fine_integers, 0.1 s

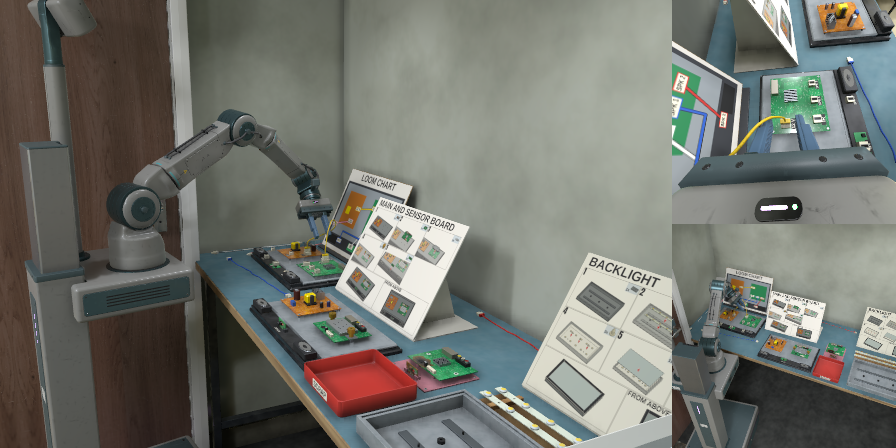R 651 0 939, -10 -67 -73, -99 15 0, 32. Base. Camera -392 -1655 1431, 54 81 -23, 83 -55 0
65084,-38,93860,16328,-18893,6405,3188,0,0,0

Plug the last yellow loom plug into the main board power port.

64960,-56,99592,16008,-19308,6127,3018,0,0,2
